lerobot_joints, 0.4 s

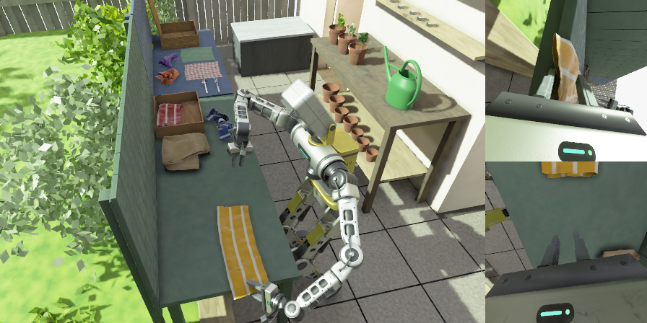R joints 108 51 -93 126 96 -90 -15, 375 -171 975, 18 0 -98, 98 -1 18, 26. L joints 37 62 -54 57 161 -64 -31, 513 371 809, 51 -82 -27, -4 -34 94, 40. Torso joints 347. Base. Camera 747 1034 2112, -24 -71 -66, -94 34 -3
{"right_j1.pos": 108.1, "right_j2.pos": 51.4, "right_j3.pos": -93.1, "right_j4.pos": 125.6, "right_j5.pos": 95.9, "right_j6.pos": -89.6, "right_j7.pos": -15.4, "right_grip.pos": 24, "left_j1.pos": 36.5, "left_j2.pos": 62.1, "left_j3.pos": -54.3, "left_j4.pos": 57.4, "left_j5.pos": 161.1, "left_j6.pos": -63.9, "left_j7.pos": -31.2, "left_grip.pos": 37, "t1.pos": 347.3, "forward.pos": 0.0, "left.pos": 0.0, "turn_left.pos": 0.0}

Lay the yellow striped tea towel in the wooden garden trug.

{"right_j1.pos": 108.2, "right_j2.pos": 51.4, "right_j3.pos": -93.0, "right_j4.pos": 125.6, "right_j5.pos": 95.9, "right_j6.pos": -89.6, "right_j7.pos": -15.4, "right_grip.pos": 24, "left_j1.pos": 34.1, "left_j2.pos": 61.3, "left_j3.pos": -48.5, "left_j4.pos": 57.0, "left_j5.pos": 157.0, "left_j6.pos": -65.2, "left_j7.pos": -29.0, "left_grip.pos": 28, "t1.pos": 347.0, "forward.pos": 0.0, "left.pos": 0.0, "turn_left.pos": 0.0}
